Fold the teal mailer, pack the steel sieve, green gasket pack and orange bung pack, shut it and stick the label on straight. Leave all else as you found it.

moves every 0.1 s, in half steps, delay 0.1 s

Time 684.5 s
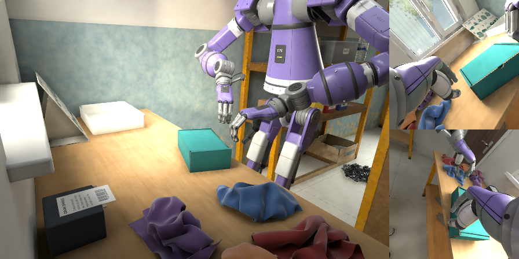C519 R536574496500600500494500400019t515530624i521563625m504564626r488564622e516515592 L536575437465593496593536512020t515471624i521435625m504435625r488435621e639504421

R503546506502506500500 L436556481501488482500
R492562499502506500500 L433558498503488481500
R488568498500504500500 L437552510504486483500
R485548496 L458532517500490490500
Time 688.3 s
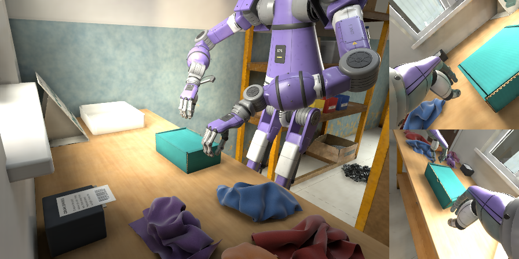C519 R492575523495600493461491408019t515530624i521563625m504564626r488564622e516494616 L516584437481598491588521542020t515471624i521435625m504435625r488435621e614516427

R428468572493536505500
R428468572491536505500
R430470571491536505500
R430470571493534505500
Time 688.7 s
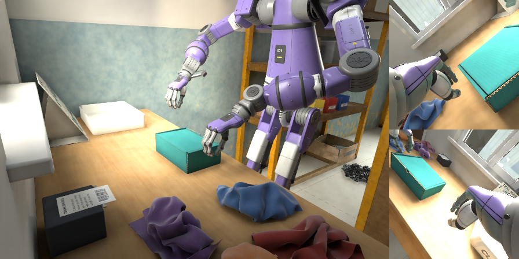C519 R476568538489599488439484423019t515530624i521563625m504564626r488564622e520486624 L516584437481598491588521542020t515471624i521435625m504435625r488435621e614516427

R431470567493532505500
R458482541494520503500
R486494514498508500500
hold
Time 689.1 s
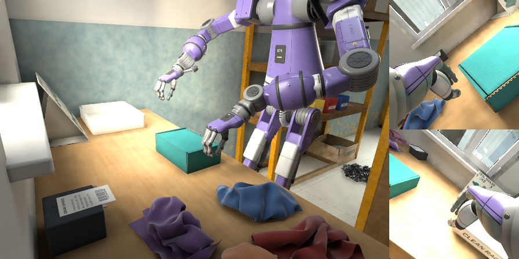C519 R465563549485598486426479436019t515530624i521563625m504564626r488564622e522481626 L516584437481598491588521542020t515471624i521435625m504435625r488435621e614516427

hold
B501500500
B506505500
B514513499
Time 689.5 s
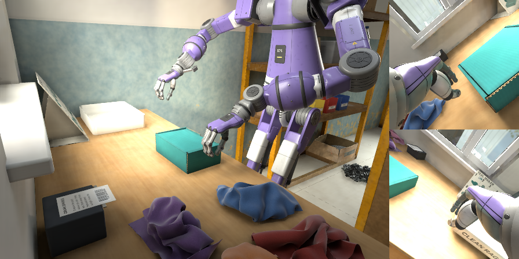C519 R465563549485598486426479436019t515530624i521563625m504564626r488564622e521481625 L516583436481598490588521542020t515471624i521435625m504435625r488435621e614516426

B522521498
B527526497
B527526497
B524523498
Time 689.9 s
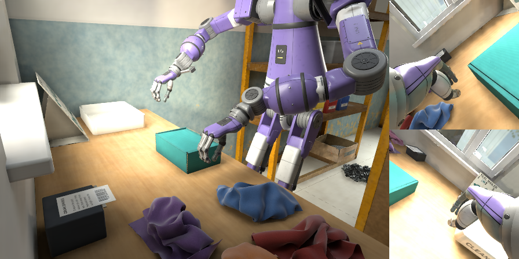C519 R461563535485598487425480437019t515530624i521563625m504564626r488564622e519481612 L512584422481598491588521542020t515471624i521435625m504435625r488435621e610516412

B515515499
hold
hold
hold
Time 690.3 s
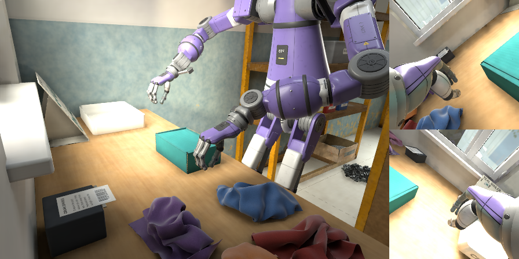C519 R460563530485598487425480437019t515530624i521563625m504564626r488564622e518481606 L511584417481598491588521542020t515471624i521435625m504435625r488435621e608516406

hold
hold
hold
hold
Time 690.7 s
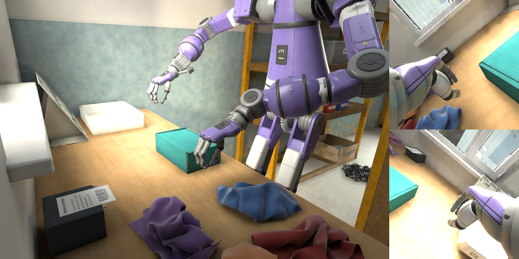C519 R460563530485598487425480437019t515530624i521563625m504564626r488564622e518481607 L511584417481598491588521542020t515471624i521435625m504435625r488435621e608516407

hold
R500498500 L500498500
L498496498
R498496498e494494501 Le500508490
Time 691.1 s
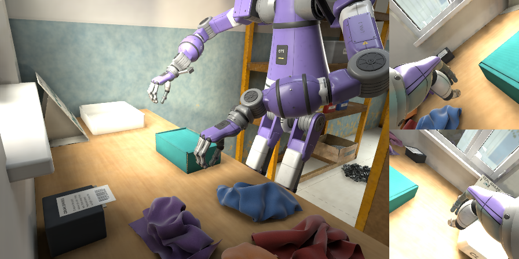C519 R460563530485598487425480437019t515530624i521563625m504564626r488564622e518481607 L511583417481598491588521542020t515471624i521435625m504435625r488435621e608516407

Re490492502 Le502516486
Re488490500 L502500500e501522482
R498492500e486484500 Le501520480
Re484482498 Le501526480
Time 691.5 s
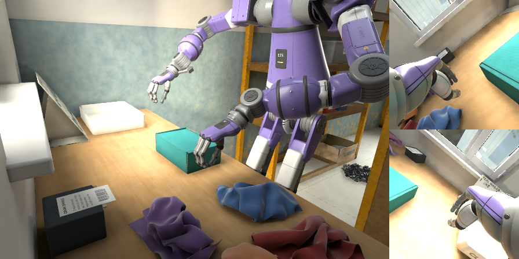C519 R460563530485598487425480437019t515530624i521563625m504564626r488564622e515479607 L511583417481598491588521542020t515471624i521435625m504435625r488435621e609520403

Re481478495 Le501528480
Re480476491 Le499532478
Re484476488 Le499534478
Re488478488 Le497536480
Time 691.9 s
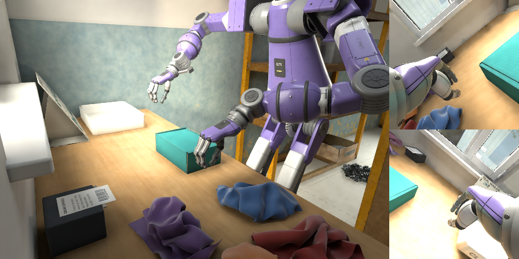C519 R460563530485598487425480437019t515530624i521563625m504564626r488564622e511474605 L511583417481598491588521542020t515471624i521435625m504435625r488435621e609527399

Re492482487 Le497534482
R500500500e496486488 L500500500e498534484
Re500490490 Le496532484
Re504494489 Le494532485
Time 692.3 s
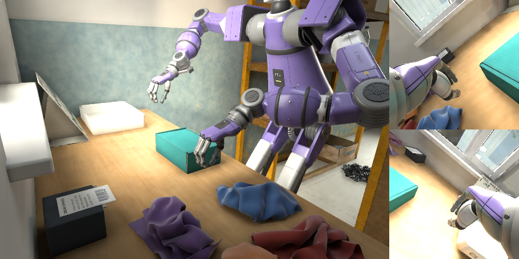C519 R460563530485598487425480437019t515530624i521563625m504564626r488564622e510471602 L511583417481598491588521542020t515471624i521435625m504435625r488435621e608534395

R500500500e507496491 Le494532487
Re509498491 L500502500e494532489
R500502500e511498490 Le492530489
Re511500490 Le492526489
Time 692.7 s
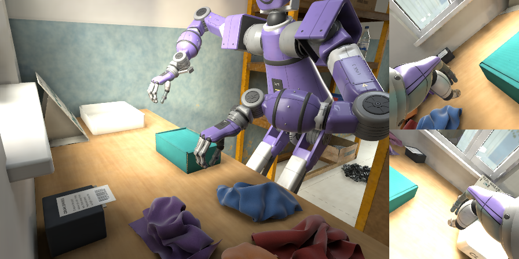C519 R460563530485598487425480437019t515530624i521563625m504564626r488564622e512470600 L511583417481598491588521542020t515471624i521435625m504435625r488435621e607541392

Re509500493 L500502500e495522491
Re507500495 Le495516495
R500502500e505502495 Le497512496
R500504500e504504497
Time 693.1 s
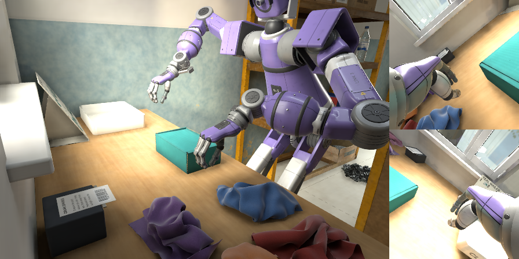C519 R460563530485598487425480437019t515530624i521563625m504564626r488564622e514470599 L511583417481598491588521542020t515471624i521435625m504435625r488435621e606545391

Re502502500 L500502500
hold
hold
hold
hold
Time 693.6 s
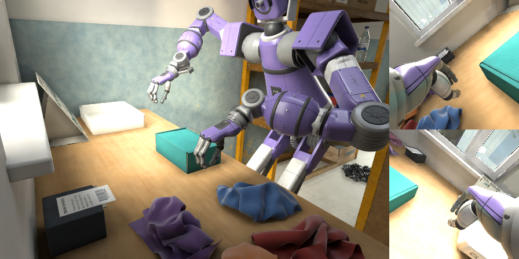C519 R460563530485598487425480437019t515530624i521563625m504564626r488564622e515470599 L511583417481598491588521542020t515471624i521435625m504435625r488435621e606545391

hold
Lt500502500i501497501
Lt500513502i501486503m500491502r500507497
Lt500527502i502473502m501477503r501519482
Lt500534500i502469500m502466501r502526461
Lt500528497i502474496m502473499r502516457
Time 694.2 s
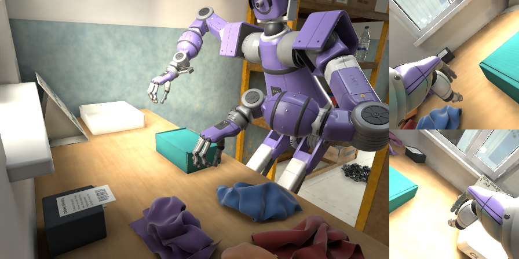C519 R460563530485598487425480437019t515530624i521563625m504564626r488564622e514470599 L511583417481598491588521542069t515495626i523410628m505413628r489455602e606545391

Lt500517497i501485497m501480497r501504466
Lr500500486
Lr501501494
Lt500499500i500503501m500501500r500500496
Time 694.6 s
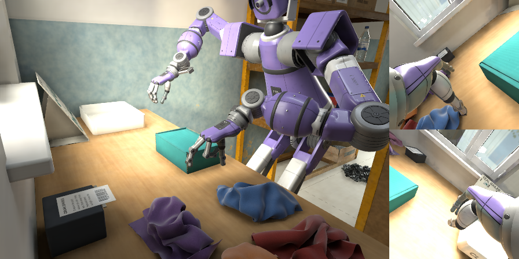C519 R460563530485598487425480437019t515530624i521563625m504564626r488564622e514470599 L511583417481598491588521542096t515512623i524394624m506394625r490461569e606545391

L484494490498498502500t500496501m500501500r500499497
L464484477497496507500t500491502i500505501m500503500r500499498
L451476469495496509500t500494501m500503500
L447476468494496511500t500494500i500505500m500506500
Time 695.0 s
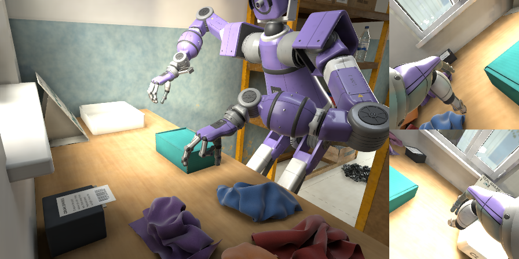C519 R460563530485598487425480437019t515530624i521563625m504564626r488564622e514470599 L504580413478597488587525543091t515504625i524400626m506397625r490460566e602546391

L448476467494496511500t500497500i500509500m500510500
L449476469494496511500t500496500i500505500m500512500e470498501
L448474467494494511500t500491500i500507500m500512500e468496501
L447476468496494511500t500489500m500505500e468498503
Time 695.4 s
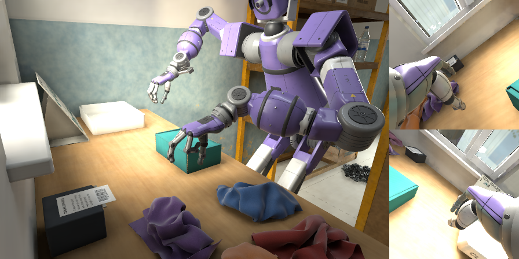C519 R460563530485598487425480437019t515530624i521563625m504564626r488564622e514470599 L493575406471594483583534545075t515499625i523408626m506410625r490460566e595545391

L448476467496496511500t500489500i500509500m500505500
L448476467494496511500t500491500i500510500m500506500
L448476467494496511500t500490500i500510500m500511500
L448476467494494511500t500499500i500499500m500501500
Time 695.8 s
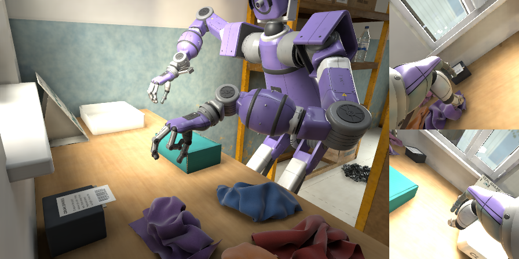C519 R460563530485598487425480437019t515530624i521563625m504564626r488564622e514470599 L481570398464591478579542546052t515486625i523419626m506418625r490460566e588545393

L448478467494494511500t501490499i500504499m500505499r500500499
L448476467494496511500t500499500i500504500m500503500r500500501e464492505
L449476469496496511500t500494500i500511500m500510500r500500501e464490505
L449476469496496511500t499492500i500512500m500511500e463492510
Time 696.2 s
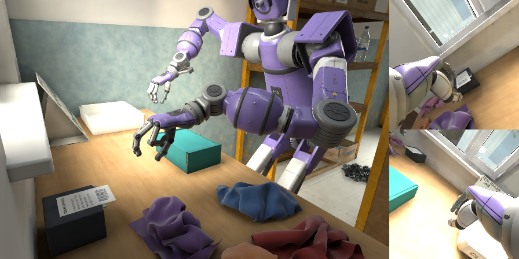C519 R460563530485598487425480437019t515530624i521563625m504564626r488564622e514470599 L470565391458587473573549547042t515481625i523424626m506424625r490460566e580544394

L464484477495496509500t500490500i500511500m500512500
L484492490t500493498i500504499m500503499r500500499
L498498498t500501500i500501500m501500500
Lt500501500i500501500m501500500
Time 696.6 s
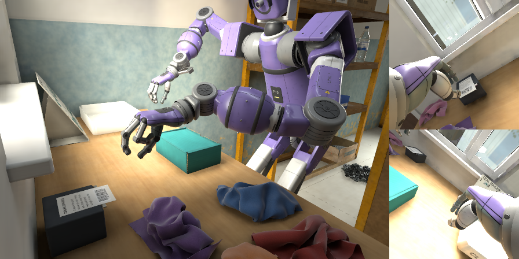C519 R460563530485598487425480437019t515530624i521563625m504564626r488564622e514470599 L465562388456585471571553547024t515472624i523434625m506432625r490460566e577544395

Lt501492498i500506499m500506499r500500499
Lt500501500i500501500m500500501
Lt500499500i500501500m499500500r500500501
L500508500498500502500t499505502i500498501m500499501r500500501
